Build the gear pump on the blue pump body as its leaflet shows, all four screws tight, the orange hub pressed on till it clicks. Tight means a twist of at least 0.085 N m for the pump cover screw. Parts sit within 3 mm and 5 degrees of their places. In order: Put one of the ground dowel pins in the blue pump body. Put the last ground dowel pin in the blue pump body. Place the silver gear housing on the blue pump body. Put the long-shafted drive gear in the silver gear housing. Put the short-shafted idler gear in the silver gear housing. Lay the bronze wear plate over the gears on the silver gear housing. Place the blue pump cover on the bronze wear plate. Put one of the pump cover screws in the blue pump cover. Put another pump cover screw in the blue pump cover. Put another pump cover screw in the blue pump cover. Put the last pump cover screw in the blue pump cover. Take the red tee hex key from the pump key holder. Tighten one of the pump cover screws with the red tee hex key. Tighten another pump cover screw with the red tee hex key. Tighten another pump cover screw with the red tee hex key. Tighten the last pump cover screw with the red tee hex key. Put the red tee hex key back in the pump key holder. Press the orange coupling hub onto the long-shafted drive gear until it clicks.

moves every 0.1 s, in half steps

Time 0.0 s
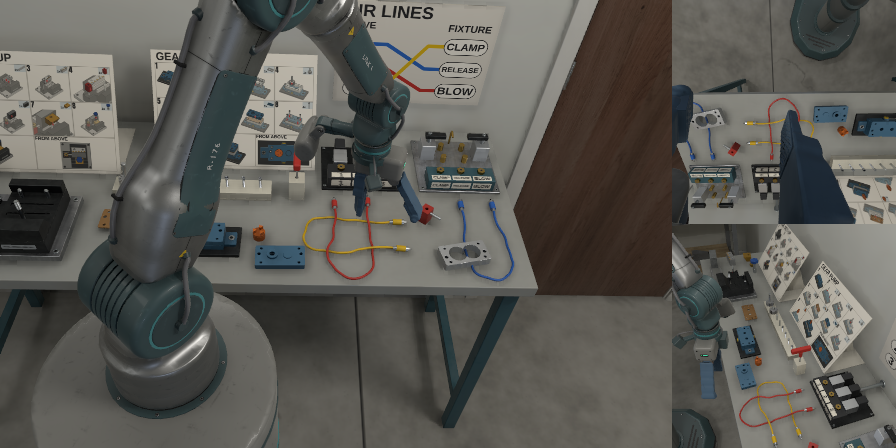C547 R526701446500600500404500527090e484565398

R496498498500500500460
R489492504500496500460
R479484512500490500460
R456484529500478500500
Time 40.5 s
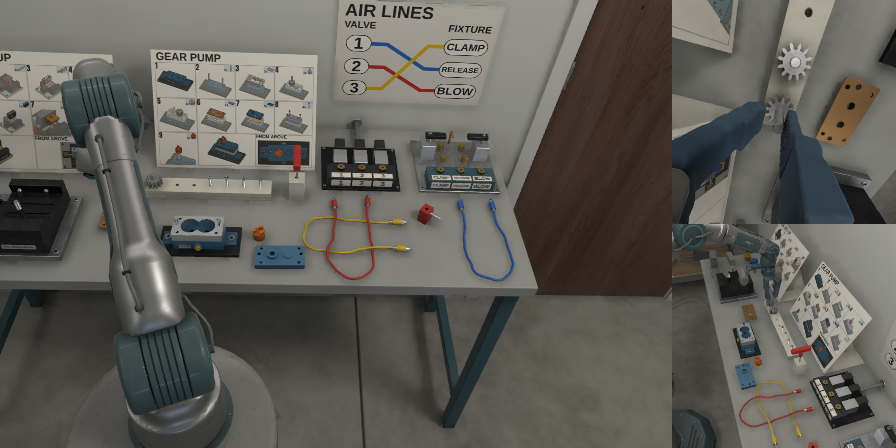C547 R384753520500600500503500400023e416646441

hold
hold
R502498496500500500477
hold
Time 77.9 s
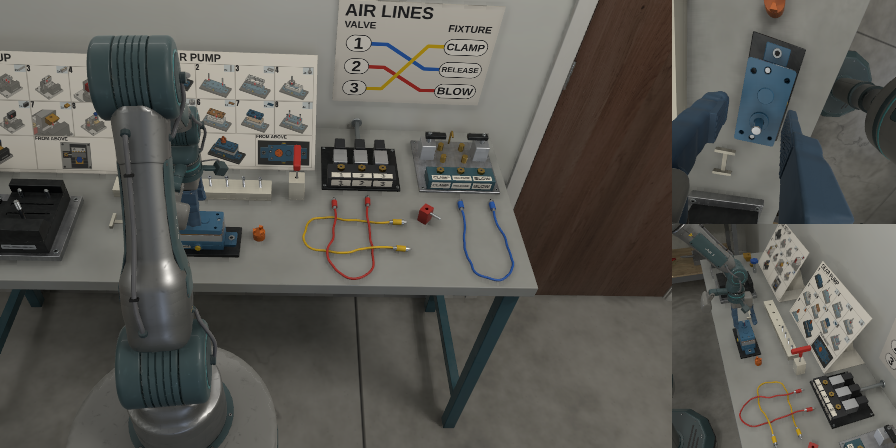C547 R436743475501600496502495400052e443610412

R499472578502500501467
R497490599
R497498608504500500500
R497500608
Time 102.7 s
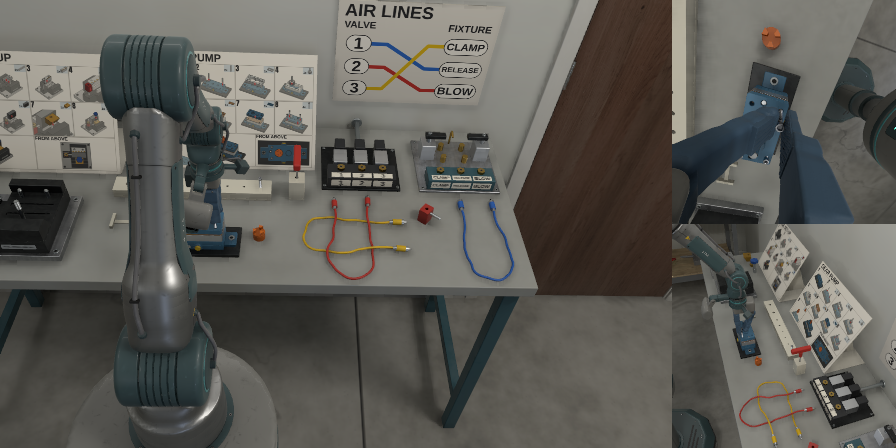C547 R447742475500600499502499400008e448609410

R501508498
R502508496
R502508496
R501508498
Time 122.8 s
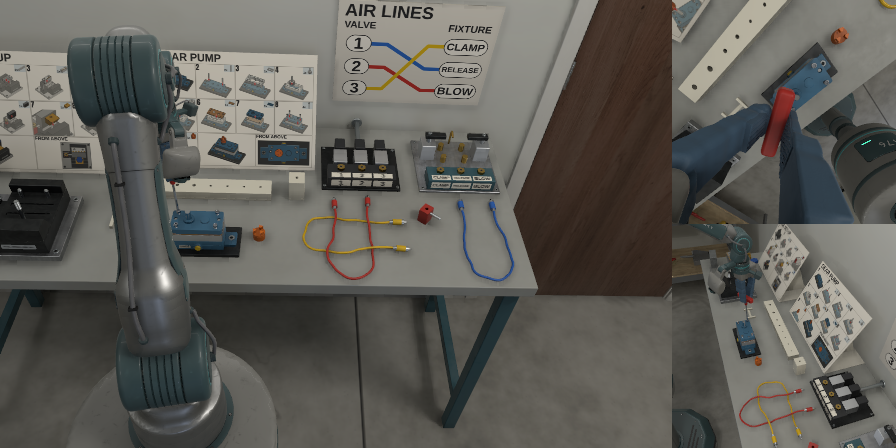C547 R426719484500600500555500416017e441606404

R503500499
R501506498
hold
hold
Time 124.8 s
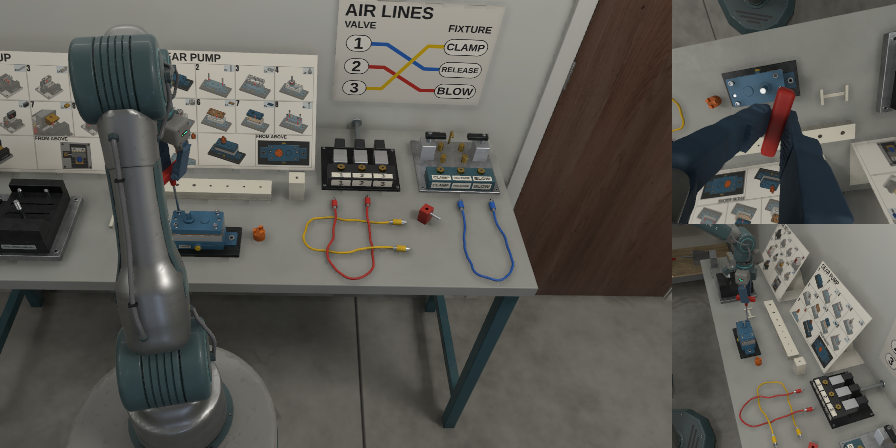C547 R423721487499600499414499551017e439608407

R508498502501610498500
R508498502501610498500
R509498500499610497500
R510498498499610497500
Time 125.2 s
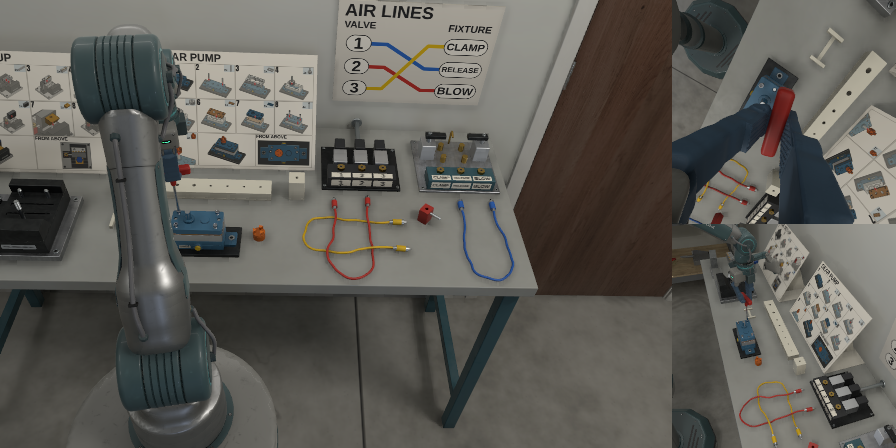C547 R424721488499600500479500598017e440608407

R511498496499610497500
R510498494499610497500
R510498494499610497500
R509498491499610497500
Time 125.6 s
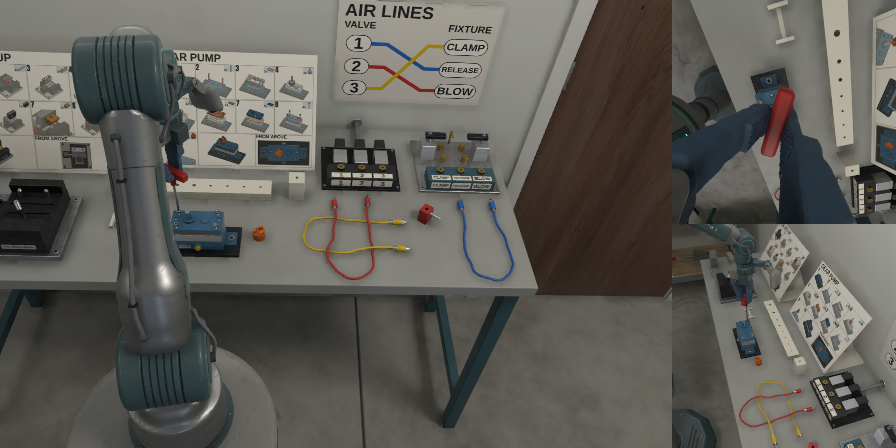C547 R426721488500600501557500582017e441607407

R507498490498608499500
R504498491498588499500
R504498493498562499500
R503498495498532499500
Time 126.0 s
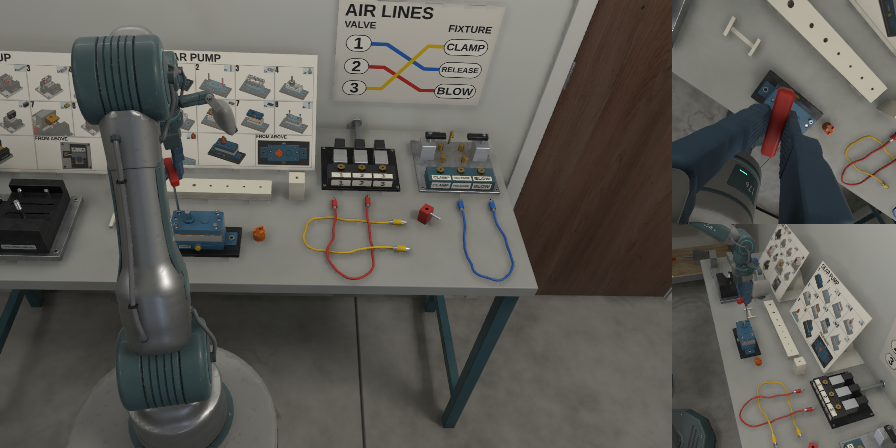C547 R427721487500600501593499537017e441607406

hold
R502498496498502499500
hold
hold
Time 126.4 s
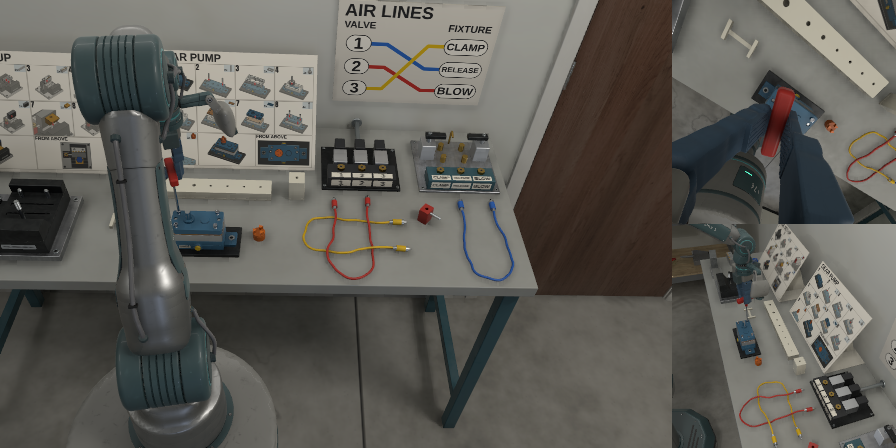C547 R427721487500600500594499535017e441607406

R502492496
R501488498498494499500
R500488500498474499500
R499492502500450500500
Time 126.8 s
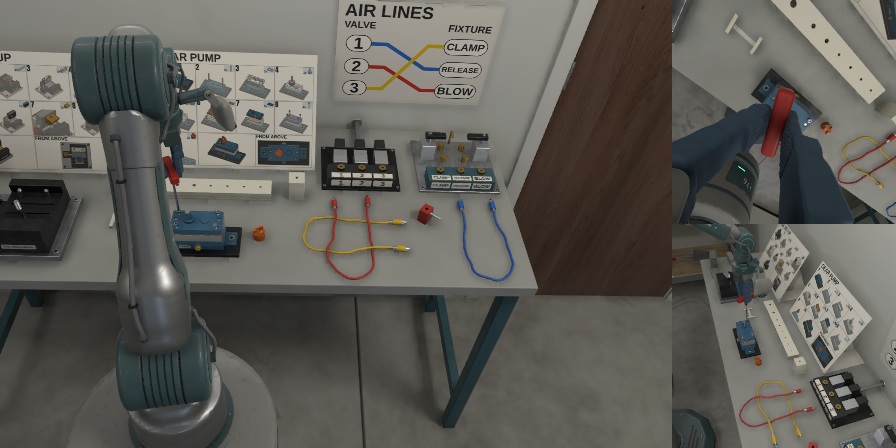C547 R426720487501600499590499543017e441607406

R496496503501420503500
R494496504501394503500
R494498504501384503500
R492498503502382501500
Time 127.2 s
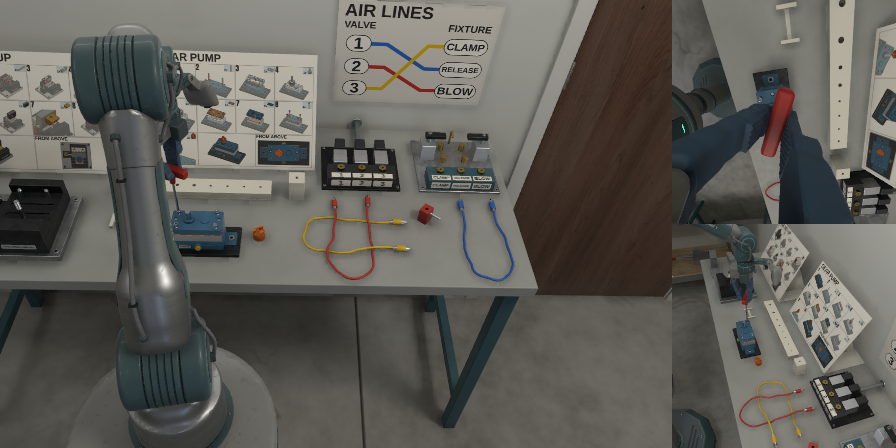C547 R425720488500600500530500595017e440607407

R492496498502382501500
R491496496502382501500
R494496495499382502500
R495498493499382502500
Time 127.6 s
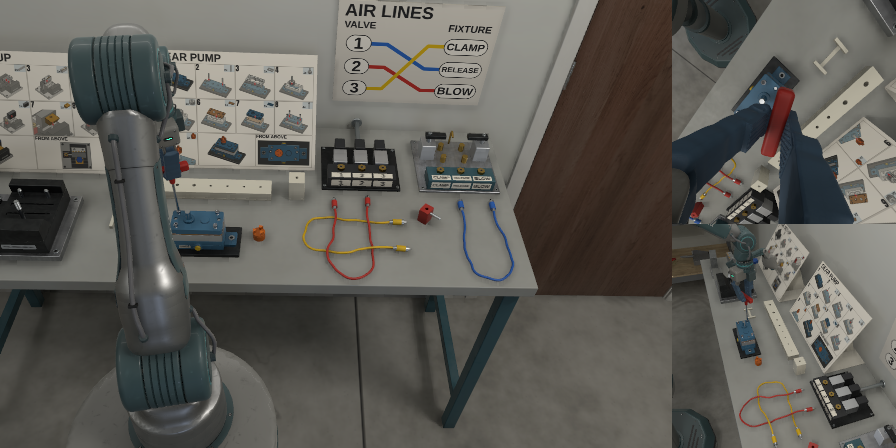C547 R423719488500600500445500584017e440607407

R496498491499382502500
R496496489499380502500
R496496489500380500500
R499498488500382500500
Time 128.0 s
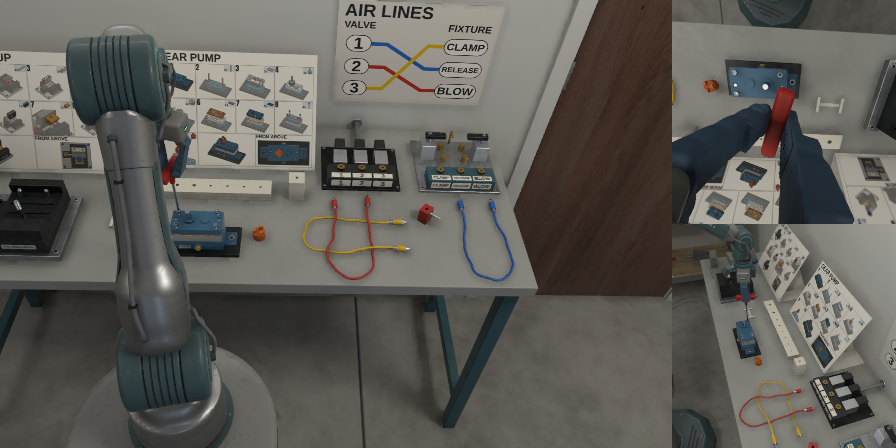C547 R422720486500600500401500511017e439607406

R502498487499382502500
R504496488499380502500
R507496490500380500500
R509496491500382500500
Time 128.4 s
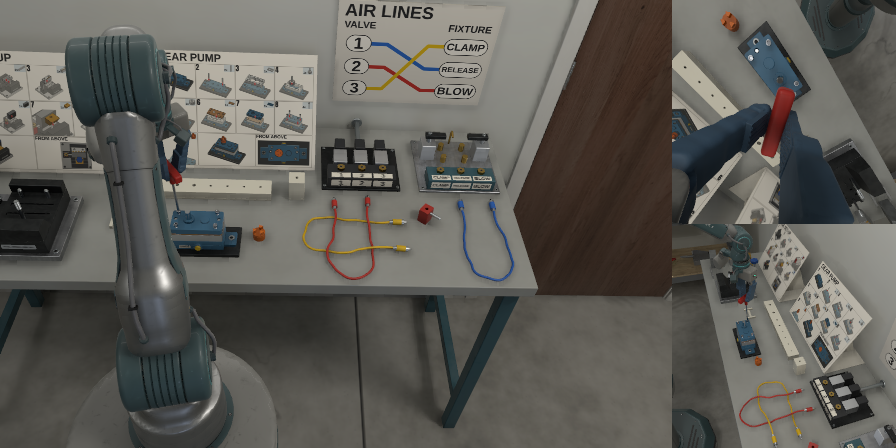C547 R423720484500600500429500430017e440606405

R509496491500382500500
R510496494500380500500
R512498495500380500500
R513498497500382500500
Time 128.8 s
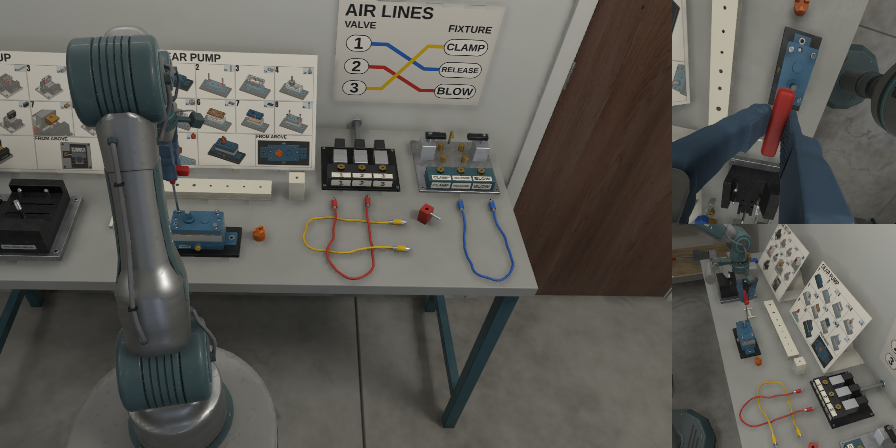C547 R425720484500600499510499400017e440606404

R511498501500382500500
R508496502501384498500
R506498501501404498500
R504498500500432500500
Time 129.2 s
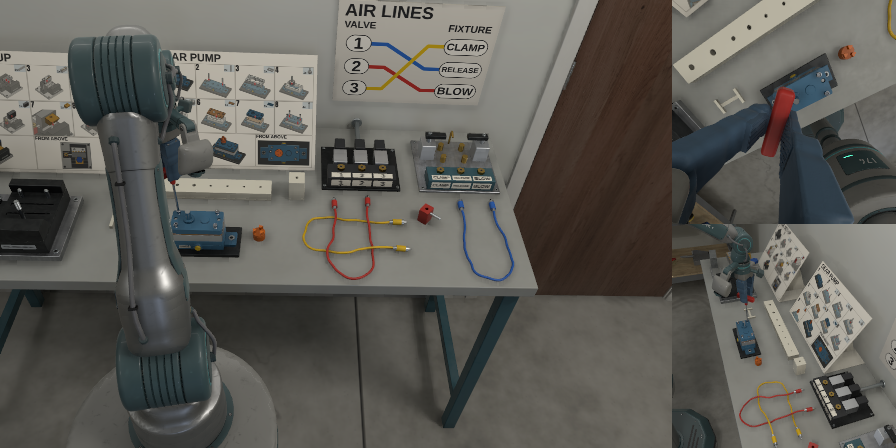C547 R426720484501600500576499435017e441606404

R504498500500464500500
R503500499
R502502496502498501500
R502504496
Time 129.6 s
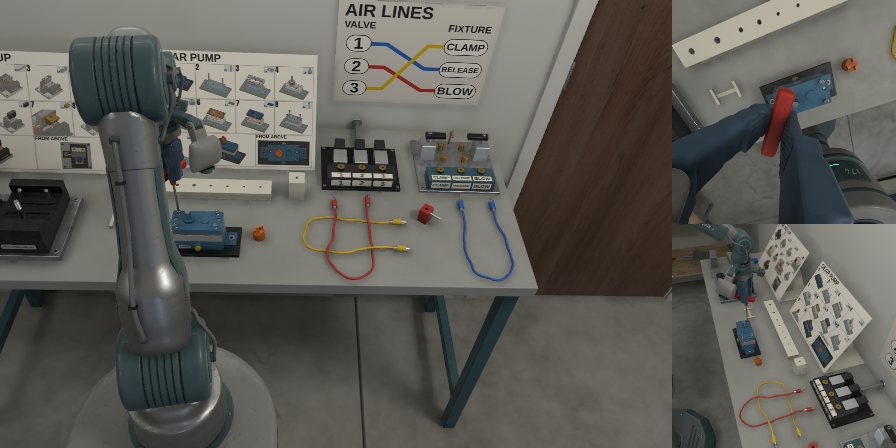C547 R426720484500600500582500443017e441606405

hold
R501500498
R501498498500498500500
hold
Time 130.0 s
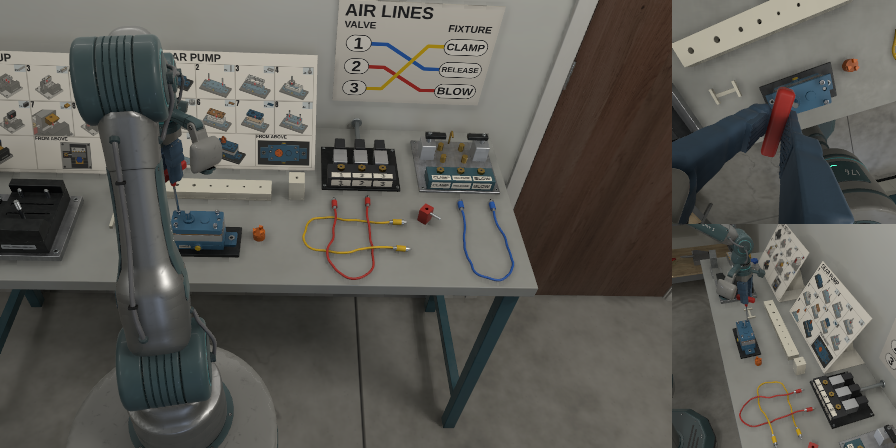C547 R426721485501600500583499444017e441606405

hold
R500496496502526501500
R498496495502554501500
R495496493500584500500
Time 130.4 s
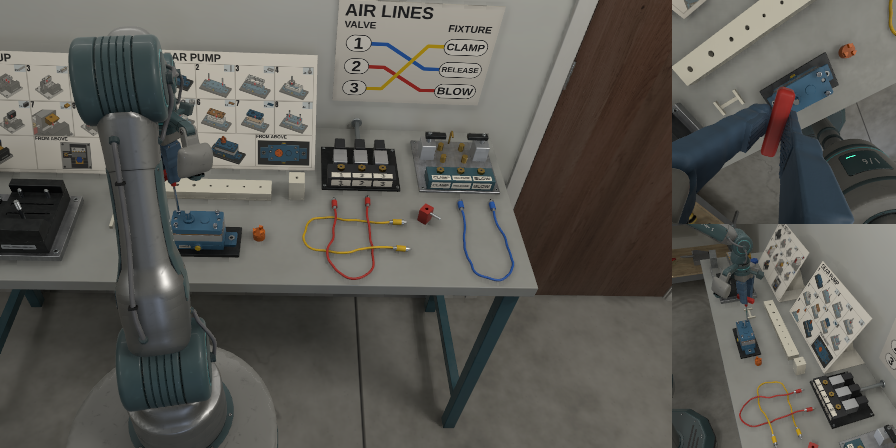C547 R426721484501600500565500424017e441606405

R494496495500606500500
R493496496502616501500
R493498496502618501500
R492498498502620501500
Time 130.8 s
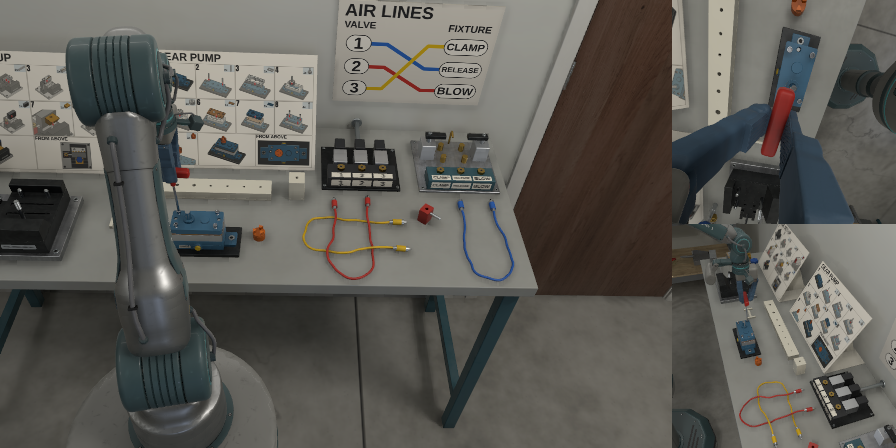C547 R424721484501600499485500401017e440606405

R493498501502620501500
R494498504502618501500
R496498504502618501500
R497498505502620501500
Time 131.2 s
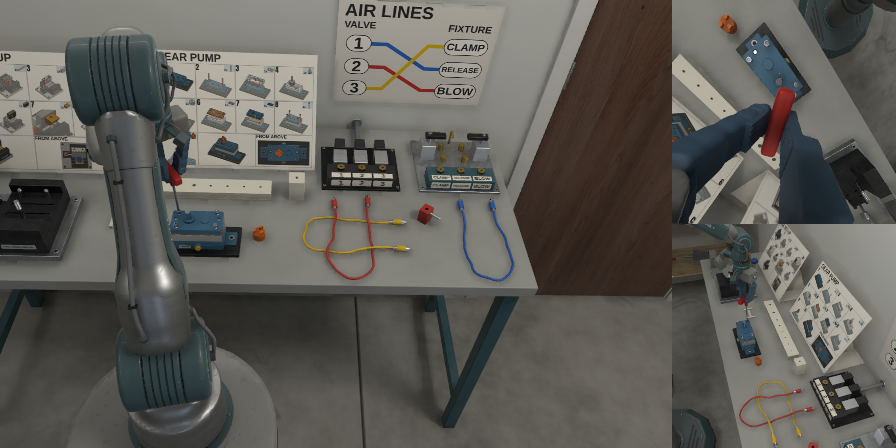C547 R422721485500600499414500449017e439607406

R497498505502620501500
R499498506502620501500
R501498507503618499500
R504498506503618499500
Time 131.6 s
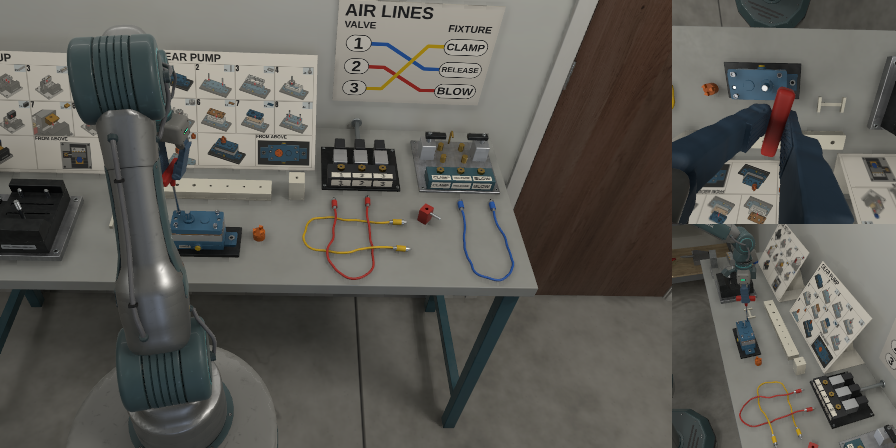C547 R422721487500600499406500535017e439607407

R506498505502620501500
R509498504502620501500
R510498503502618501500
R509498500501618498500
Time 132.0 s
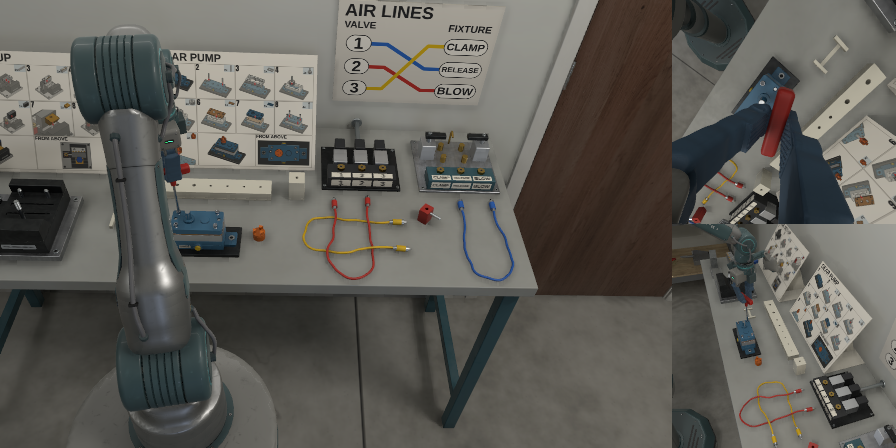C547 R424721488499600500468500595017e440608408

R509498500501620498500
R510498498501620498500
R509498496500620500500
R508498493500618500500
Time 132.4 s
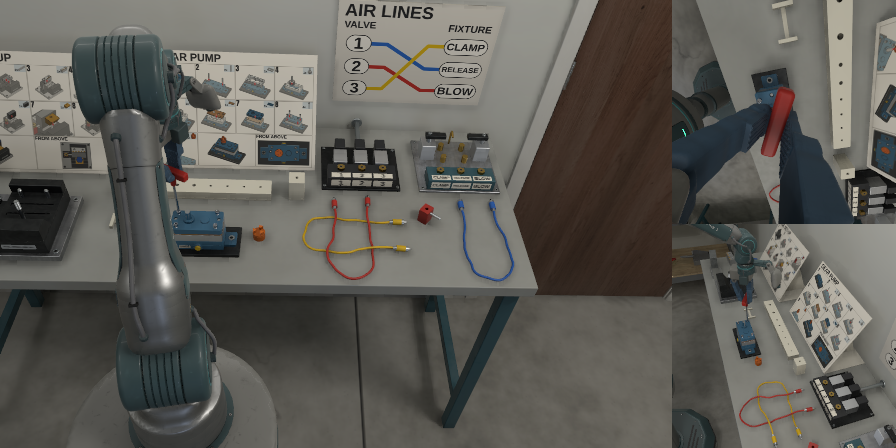C547 R426721488500600500553500584017e440608408

R506498492500614500500
R506498492500594500500
R504496493500570500500
R503492495500538500500
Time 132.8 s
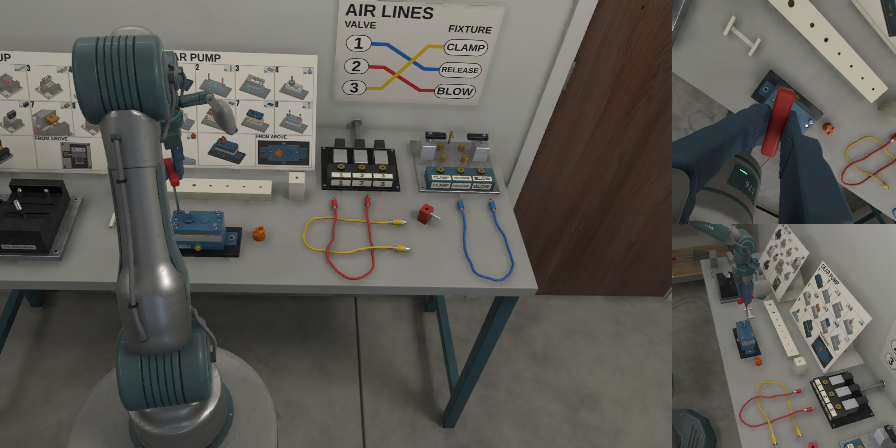C547 R427721487500600500593500537017e441607407

R502486496500508500500
R500486500502476501500
R500494500502448501500
R496498503500418500500
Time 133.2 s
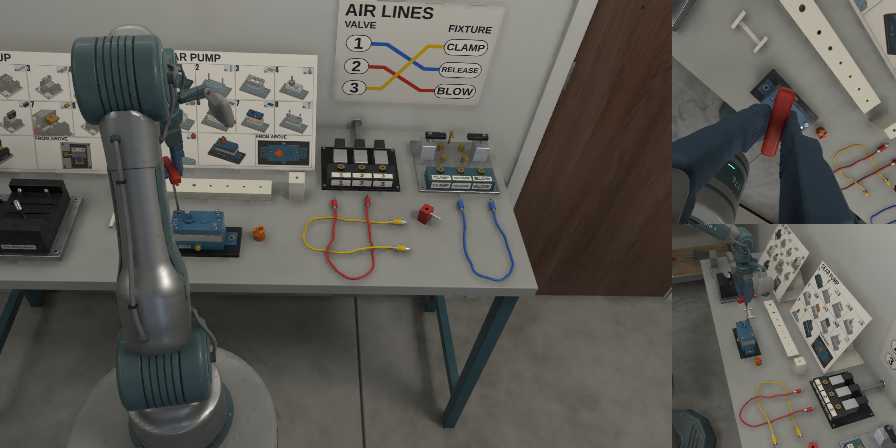C547 R426720487500600501581500559017e441607406

R494498504500394500500
R494498504500384500500
R493496501499382502500
R492496498501382503500
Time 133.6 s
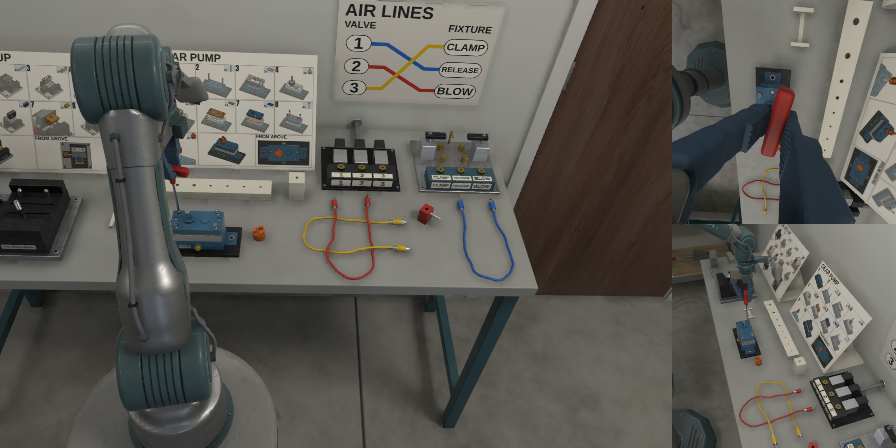C547 R424720488500600500508500600017e440608407

R491496496501382503500
R492496494502382501500
R495498493500382500500
R496498491500380500500
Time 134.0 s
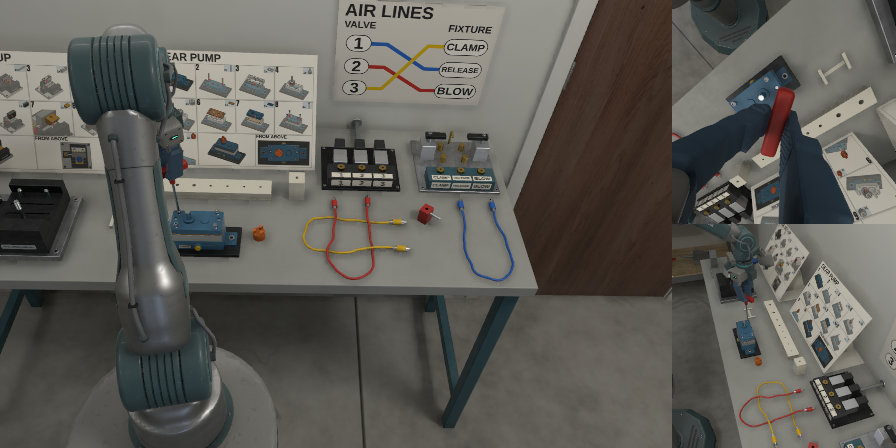C547 R423720488500600500428500570017e439607407

R496498489499380502500
R499496488499382502500
R501496489499382502500
R502496487500380500500
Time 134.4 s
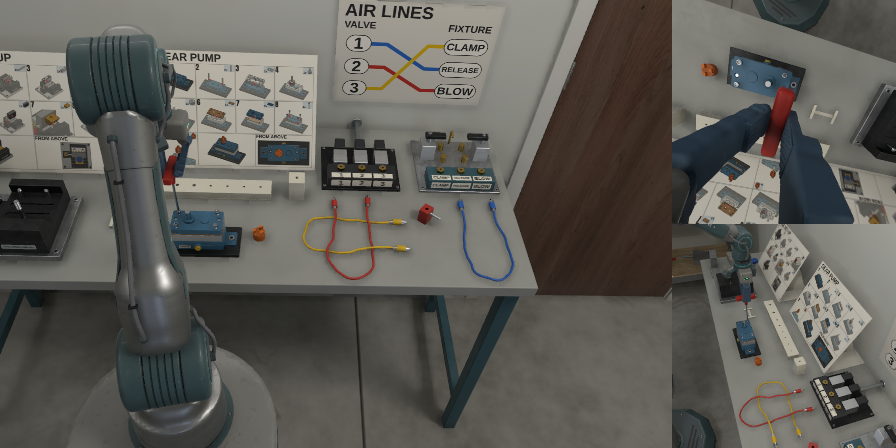C547 R422720486499600500401499489017e439607406

R504498488500380500500
R505498489500382500500
R509496491498382499500
R511496492498380499500
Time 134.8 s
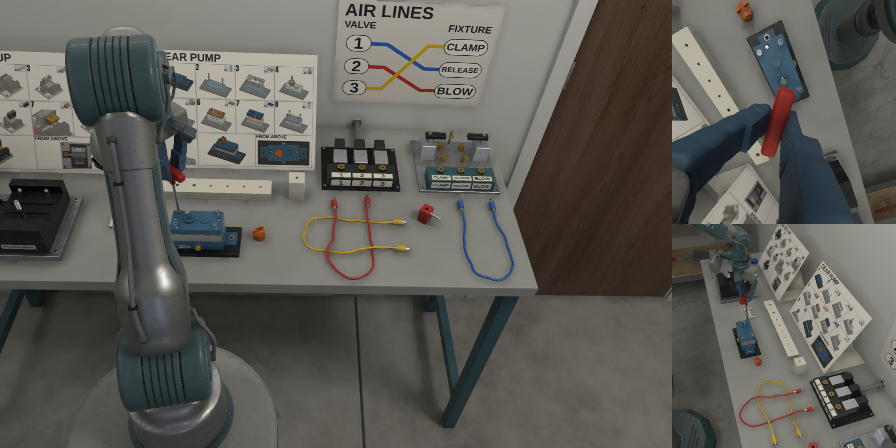C547 R423720484500600499446500416017e440606405

R510496494500380500500
R509498496500382500500
R511496496500382500500
R512498499500380500500
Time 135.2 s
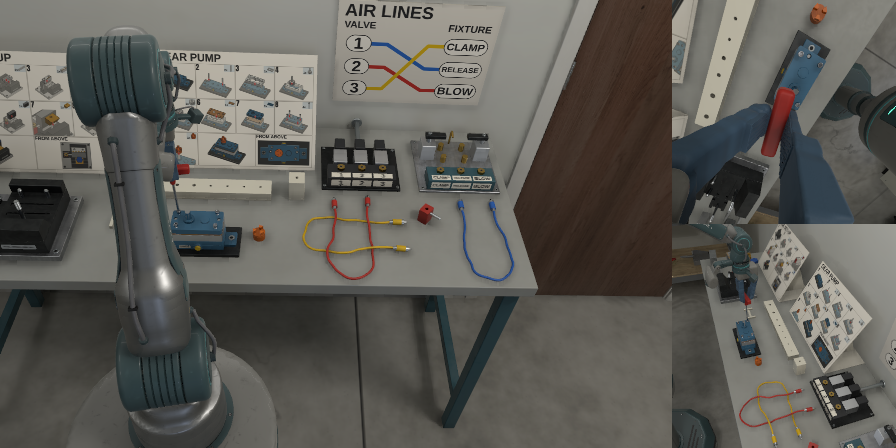C547 R425720484500600499531499405017e440606404

R511498501500384500500
R508498502500406500500
R504496502500432500500
R503498499500462500500
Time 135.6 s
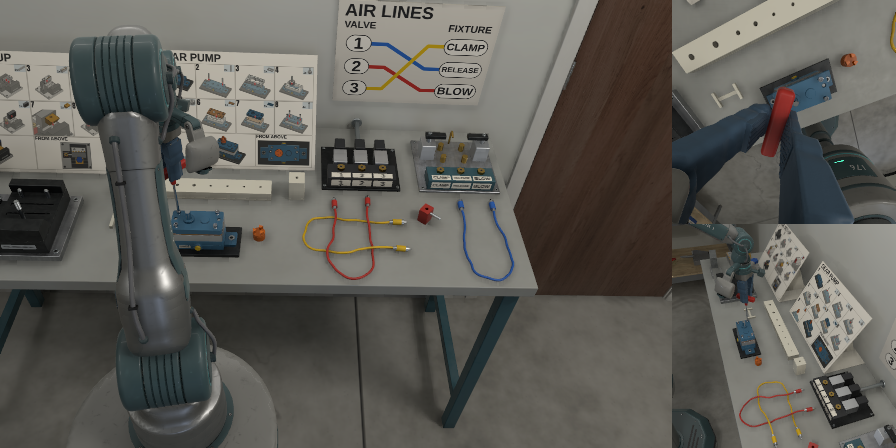C547 R426720485500600499581499441017e441606405

R501500498
R501504498502498501500
R501504498
R502502496
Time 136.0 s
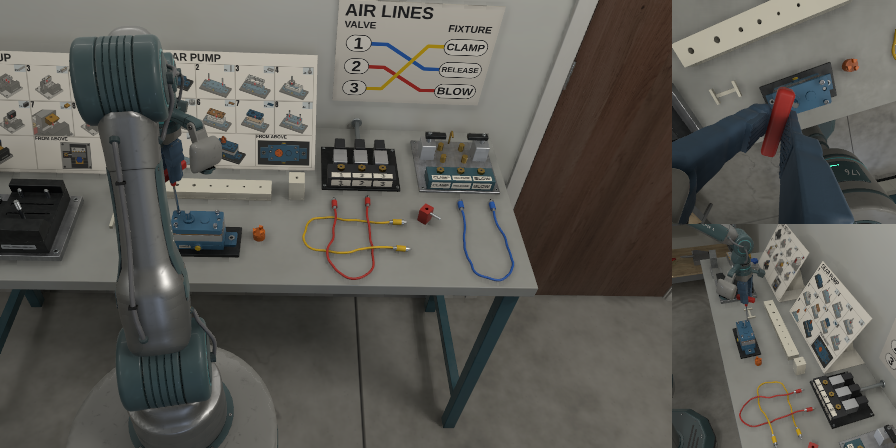C547 R426721485501600500583499444017e441606405

hold
hold
hold
R500496496500524500500
R498496495500552500500
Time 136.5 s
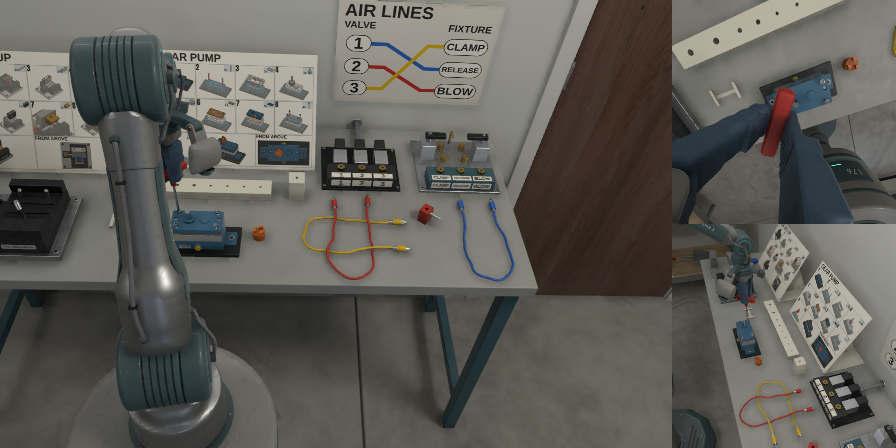C547 R426721484501600500579499438017e441606405

R496496494500584500500
R495496493502606501500
R494496495502616501500
R493496496501618503500
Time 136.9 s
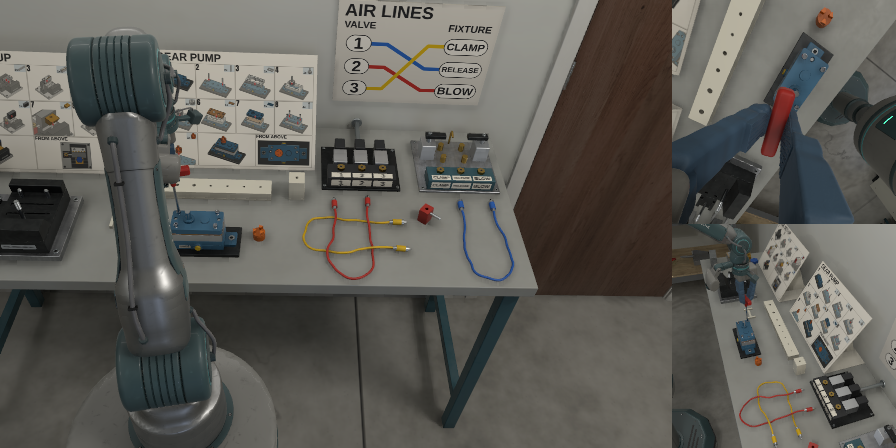C547 R425721483501600500518500402017e440606404

R491496500499620502500
R493496501500620500500
R492498503502618501500
R496498504502618501500
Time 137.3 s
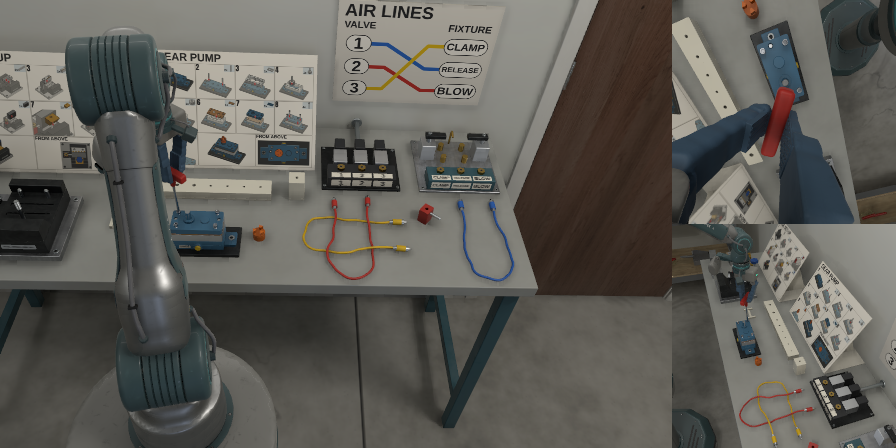C547 R423721484500600499435500424017e439607405

R497498505502618501500
R499498506502618501500
R499498506502620501500
R501498507502620501500
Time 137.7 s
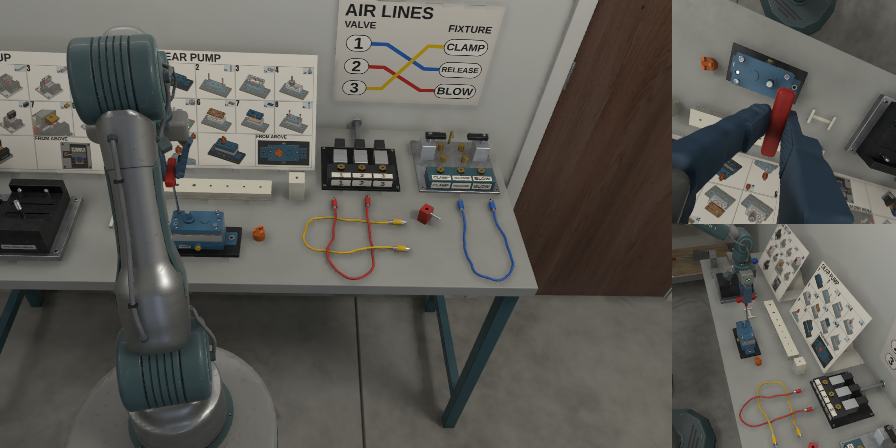C547 R422721486500600499400500491017e439607407

R504498506503620499500
R506498505503618499500
R507498504502618501500
R509498504502620501500
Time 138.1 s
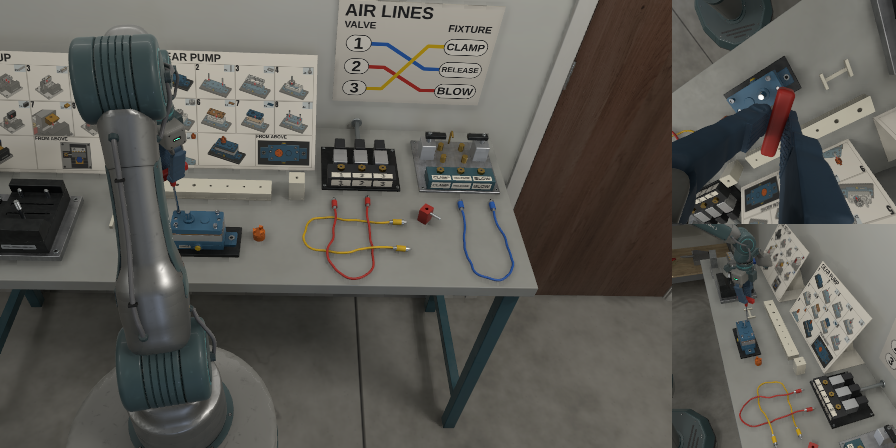C547 R423721488499600500438500579017e439608408

R508498502500620500500
R509498500500618500500
R509498496501618498500
R510498494501620498500
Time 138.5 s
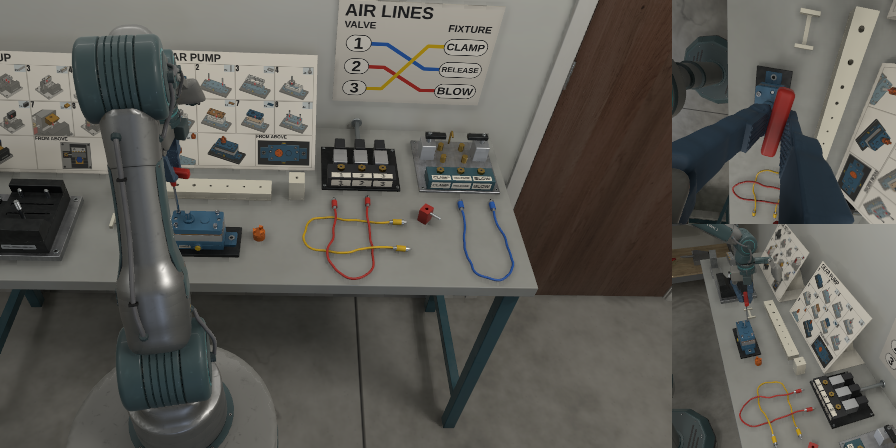C547 R425721488500600500522500598017e440608408

R508498493500620500500
R508498493500616500500
R506498492500594500500
R504496493500568500500
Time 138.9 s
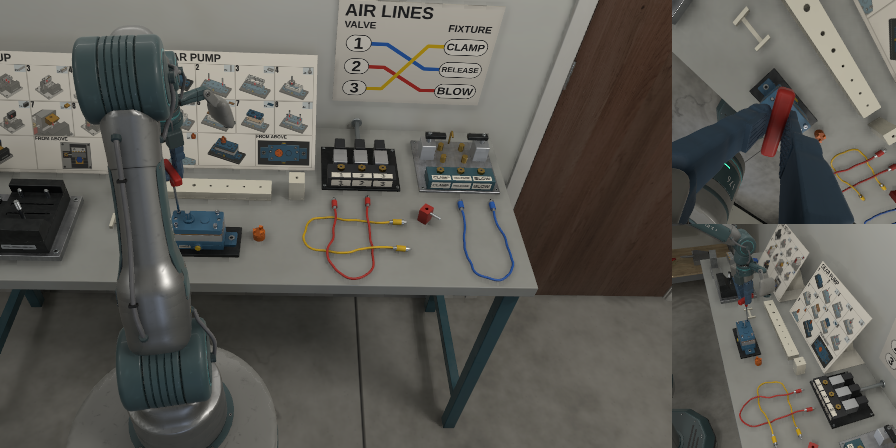C547 R426721487500600500586500551017e441607407

R502492496500536500500
R501486498500508500500
R500486500502478501500
R500494500502450501500
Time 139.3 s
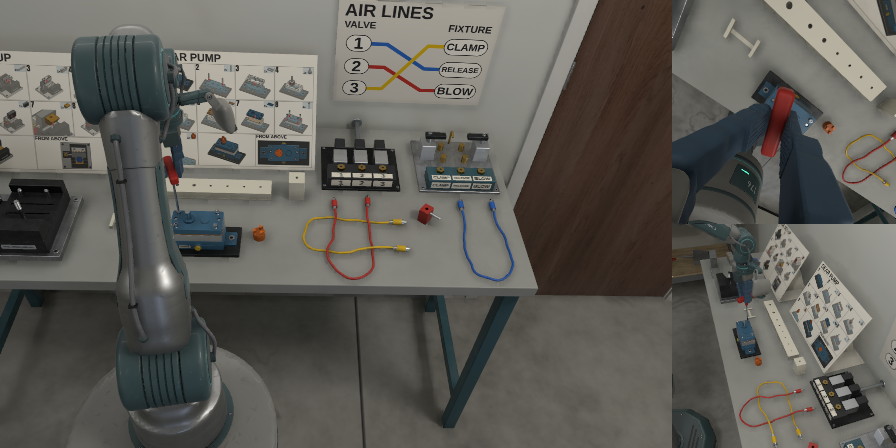C547 R426720487500600500591500542017e441607406

R497498501500418500500
R494498504500394500500
R494498504500384500500
R493496501500382500500
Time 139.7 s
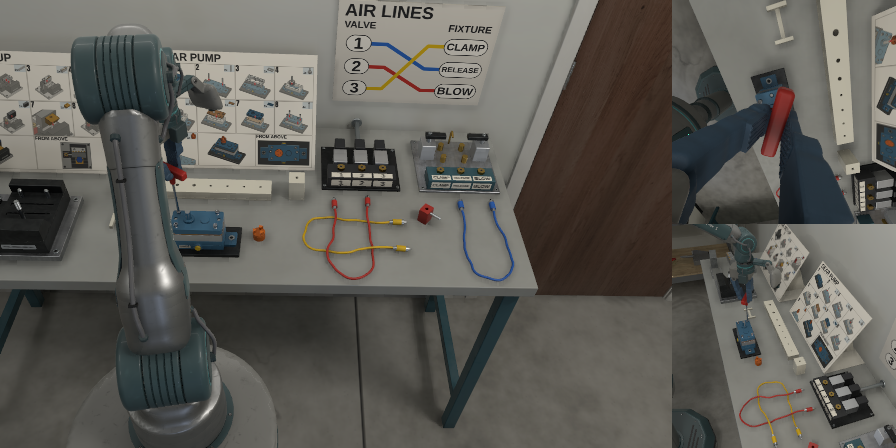C547 R425720488500600500540500592017e440607407

R492496498501382503500
R491496496501382503500
R495498493500382500500
R495498493500382500500
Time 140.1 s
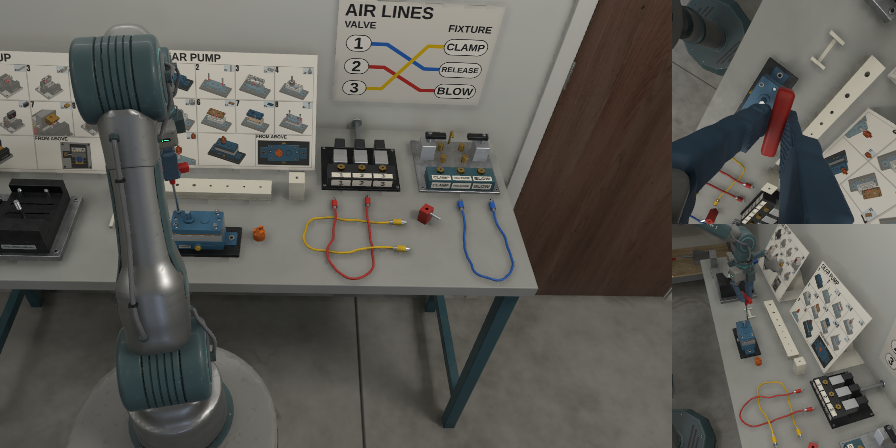C547 R423720488500600501455500589017e439607407

R496496491499380502500
R496496489499380502500
R497496487499382502500
R499498488500382500500
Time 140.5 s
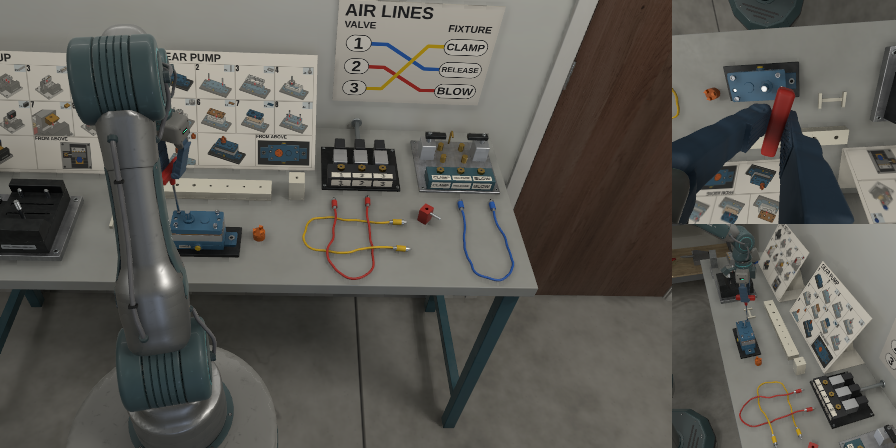C547 R422720486499600500402499522017e439607406

R503498490500380500500
R504498488500380500500
R505496489497382501500
R507496490498382499500
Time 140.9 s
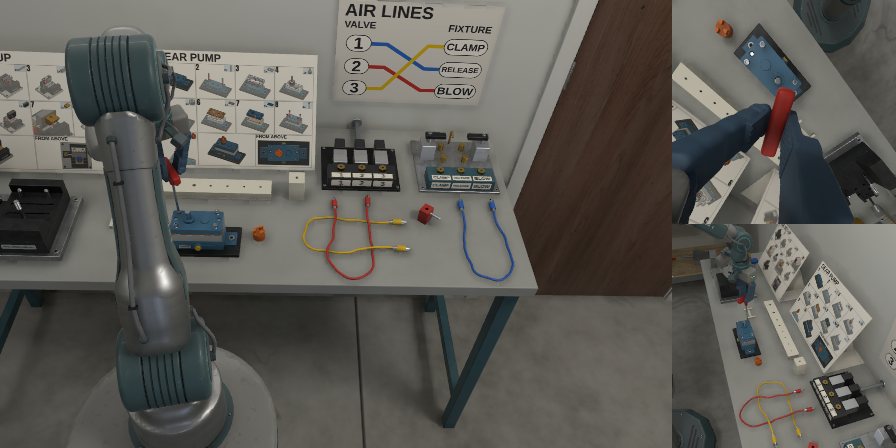C547 R422720484500600500422499438017e440606405

R511496492500380500500
R511496492500380500500
R511496496500382500500
R510498498500382500500
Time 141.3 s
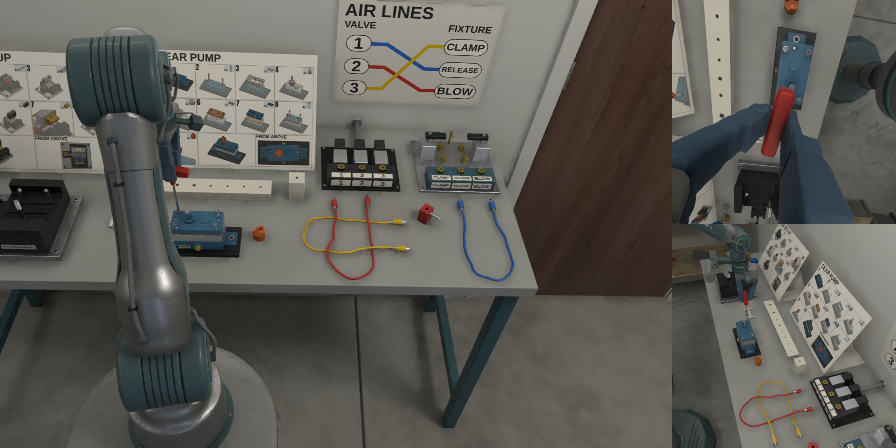C547 R424720484500600500498500400017e440606404

R511498501500380500500
R511498501500384500500
R508498502500406500500
R504498500500432500500
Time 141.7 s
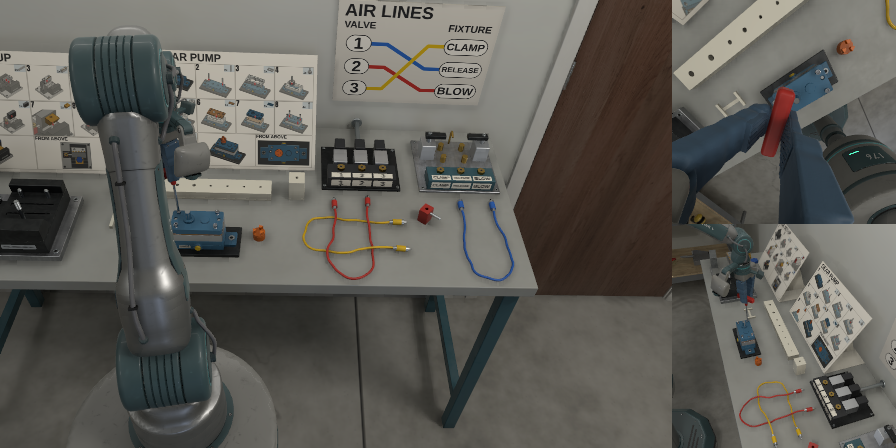C547 R426720484500600499572499430017e441606405

R503498499500464500500
R501500498502488501500
R501502498502498501500
R502504496
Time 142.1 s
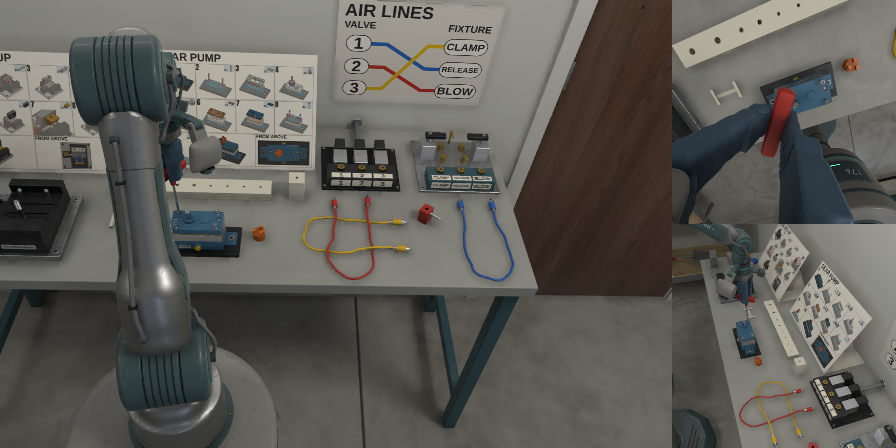C547 R426721485500600500582500443017e441606405

hold
hold
hold
R500496496500524500500
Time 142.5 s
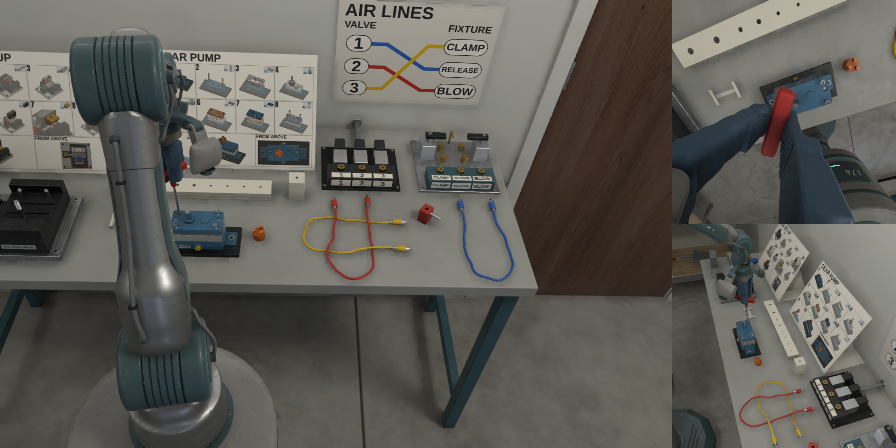C547 R426721485500600500582500443017e441606405

R498496495500552500500
R496496494500582500500
R495496493500604500500
R494496495502616501500
